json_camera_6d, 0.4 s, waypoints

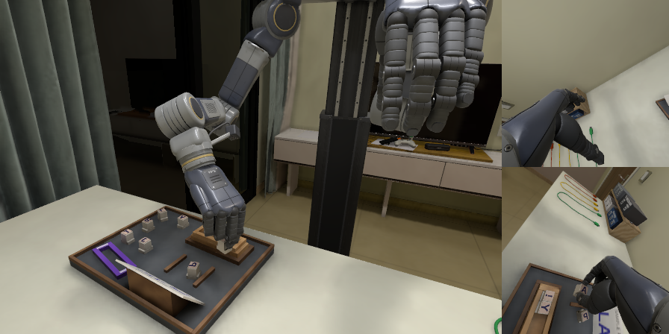R -47 132 522, -5 93 37, 68 30 -66, 5, tips 15 32 124, 16 59 125, 7 44 71, -10 40 63, -21 40 57. L 144 -61 294, -2 94 35, 31 -32 89, 96, tips 15 12 123, 21 -106 124, 4 -106 125, -13 -107 122, -28 -104 102. Base. Camera 395, 2 -94 -34
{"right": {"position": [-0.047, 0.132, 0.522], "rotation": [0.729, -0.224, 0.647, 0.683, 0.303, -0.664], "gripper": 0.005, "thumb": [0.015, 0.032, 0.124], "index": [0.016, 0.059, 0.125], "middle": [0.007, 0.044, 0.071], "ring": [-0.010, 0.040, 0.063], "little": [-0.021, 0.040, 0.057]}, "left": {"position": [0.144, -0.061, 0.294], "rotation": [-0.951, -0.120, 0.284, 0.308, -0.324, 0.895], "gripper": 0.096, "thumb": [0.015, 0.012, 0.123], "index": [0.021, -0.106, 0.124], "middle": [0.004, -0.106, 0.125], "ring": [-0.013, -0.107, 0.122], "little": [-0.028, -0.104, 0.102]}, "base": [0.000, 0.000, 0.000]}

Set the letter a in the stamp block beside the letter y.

{"right": {"position": [-0.053, 0.116, 0.535], "rotation": [0.896, -0.137, 0.422, 0.440, 0.398, -0.805], "gripper": 0.000, "thumb": [0.016, 0.045, 0.120], "index": [0.018, 0.046, 0.121], "middle": [0.007, 0.044, 0.067], "ring": [-0.010, 0.040, 0.059], "little": [-0.021, 0.040, 0.054]}, "left": {"position": [0.144, -0.061, 0.294], "rotation": [-0.951, -0.121, 0.283, 0.307, -0.323, 0.895], "gripper": 0.096, "thumb": [0.015, 0.012, 0.123], "index": [0.021, -0.106, 0.124], "middle": [0.004, -0.106, 0.125], "ring": [-0.013, -0.107, 0.122], "little": [-0.028, -0.104, 0.102]}, "base": [0.000, 0.000, 0.000]}
